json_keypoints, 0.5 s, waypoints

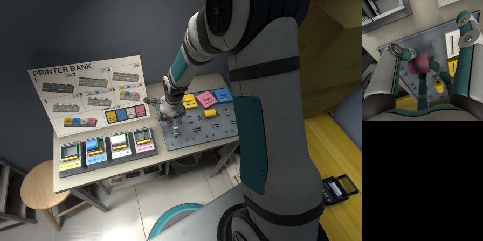R 562 -83 105, 14 -4 -99, 9 -99 5, 34, tips 0 -25 146, 89 -29 145, 13 18 146, -16 23 147, -90 -29 145. Base. Camera 148 174 815, 44 -34 -83, -49 -87 10
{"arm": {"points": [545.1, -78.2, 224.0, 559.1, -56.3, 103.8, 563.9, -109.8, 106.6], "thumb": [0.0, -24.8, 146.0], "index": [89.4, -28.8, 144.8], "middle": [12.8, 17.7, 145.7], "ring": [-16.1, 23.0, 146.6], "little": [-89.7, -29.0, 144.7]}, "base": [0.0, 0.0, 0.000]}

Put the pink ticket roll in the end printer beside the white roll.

{"arm": {"points": [552.7, -28.9, 227.5, 550.9, -17.0, 106.5, 574.8, -47.5, 109.4], "thumb": [0.0, -16.0, 142.0], "index": [89.0, -28.7, 144.9], "middle": [8.0, 13.7, 143.2], "ring": [-8.2, 12.1, 140.7], "little": [-89.3, -28.9, 144.8]}, "base": [-0.2, 0.1, 0.000]}
